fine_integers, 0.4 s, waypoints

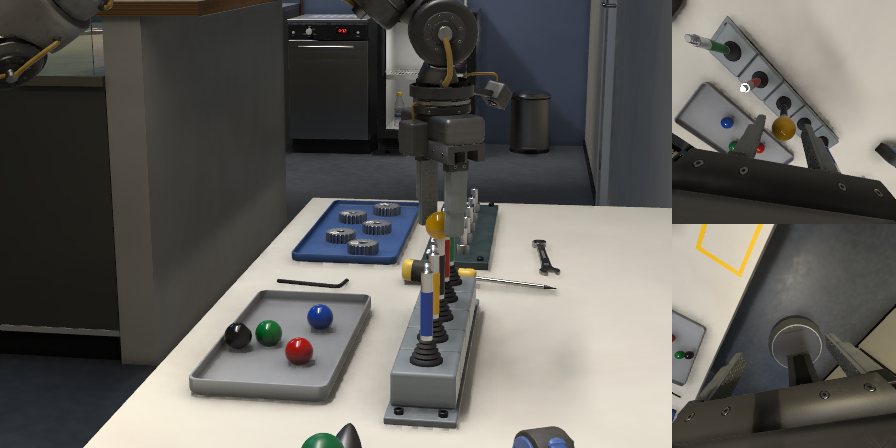R 457 19 272, 0 0 -100, 0 -100 0, 110. L 534 592 161, 0 1 -100, 98 -20 0, 50. Camera 1467 -195 456, -80 55 -24, 57 82 -1
45665,1890,27186,31407,7,-7,11000,53392,59163,16116,-24315,-19840,-74,5039

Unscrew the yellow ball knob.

45671,1868,27220,31415,2,-1,11000,53390,59026,15905,-26417,-16942,-74,5039
